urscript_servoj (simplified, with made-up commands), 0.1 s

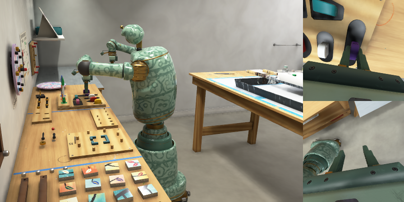R joints 139 93 -107 114 -136 136 -40, 387 -482 129, 1 -1 -100, 18 -98 1, 50. L joints 106 4 -91 85 126 -108 136, 497 -45 52, 1 0 -100, 36 -93 0, 18. Torso joints 215. Base. Camera -28 1868 557, 3 -96 -28, -100 -4 3
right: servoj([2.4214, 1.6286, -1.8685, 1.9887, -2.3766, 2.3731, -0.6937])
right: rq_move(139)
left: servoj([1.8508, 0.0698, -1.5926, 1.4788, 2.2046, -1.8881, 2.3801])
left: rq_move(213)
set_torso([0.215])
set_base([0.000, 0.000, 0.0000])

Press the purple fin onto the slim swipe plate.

left: servoj([1.8416, 0.0741, -1.5988, 1.4934, 2.1932, -1.8770, 2.3884])
left: rq_move(255)
set_base([0.000, 0.000, 0.0003])
